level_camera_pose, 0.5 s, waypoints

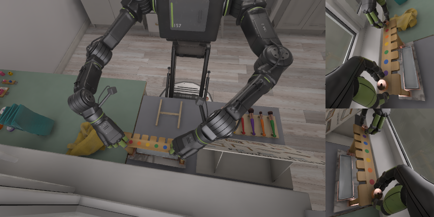R -222 654 233, 0 100 0, 70 0 -72, 21, tips 14 29 125, 24 63 126, 7 66 125, -10 40 65, -21 40 59. L 24 654 188, 1 100 0, 96 -1 28, 34, tips 15 -23 125, 24 -71 126, 6 -71 126, -10 -42 57, -22 -41 52. Base. Camera 871, -7 87 49, 100 8 0
R444663308500600500570500428021t500500500i500500500m500500500r500500500l500500500 L506663297501600500596499528034t500500500i500500500m500500500r500500500l500500500 B500500500

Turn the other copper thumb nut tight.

R444663308500600500505500400006t502510497i499494498m499495498r500500495l501501496 L506663297501600500551499586033i500499500m500499500r500502508l502502506
